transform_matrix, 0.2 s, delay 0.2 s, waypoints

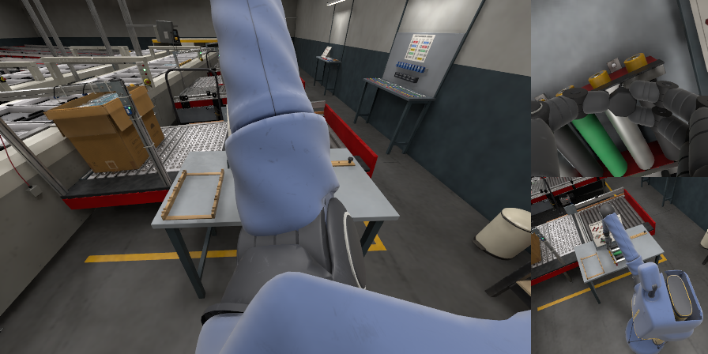R 370 -884 112, 0 0 -100, -18 -98 0, 18, tips 0 -21 158, 15 19 160, -15 20 160. Base. Head -74 37. Camera 78 -93 652, 22 -77 -60, -96 -28 0
matrix: 0.984 -0.177 -0.003 0.370 -0.177 -0.984 0.004 -0.884 -0.004 -0.003 -1.000 0.112; gripper: 0.018; thumb: 0.000 -0.021 0.158; index: 0.015 0.019 0.160; middle: -0.015 0.020 0.160
base: 0.000 0.000 0.000
head: -1.288 0.640

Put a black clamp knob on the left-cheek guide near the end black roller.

matrix: 0.995 -0.099 -0.004 0.370 -0.099 -0.995 0.004 -0.882 -0.005 -0.004 -1.000 0.109; gripper: 0.003; thumb: 0.000 -0.009 0.152; index: 0.015 0.010 0.155; middle: -0.015 0.009 0.154
base: 0.000 0.000 0.001
head: -1.275 0.642
